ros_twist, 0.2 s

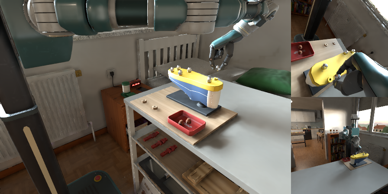R 570 -337 196, 0 0 -100, -53 85 0, 4, tips 15 34 124, 16 61 125, 7 45 63, -10 43 55, -22 42 51. Base. Camera -50 -673 397, 54 71 -45, 79 -61 -4

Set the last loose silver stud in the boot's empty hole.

twist: {linear: {x: -0.003, y: 0.003, z: -0.001}, angular: {x: 0.00, y: 0.00, z: 0.00}}
gripper: {position: 0.000}
thumb: {thumb_x: 0.000, thumb_y: 0.000, thumb_z: 0.000}
index: {index_x: 0.000, index_y: 0.000, index_z: 0.000}
middle: {middle_x: 0.000, middle_y: 0.000, middle_z: 0.000}
ring: {ring_x: 0.000, ring_y: 0.000, ring_z: 0.000}
little: {little_x: 0.000, little_y: 0.000, little_z: 0.000}
cmd_vel: {linear: {x: 0.000, y: 0.000}, angular: {z: 0.00}}
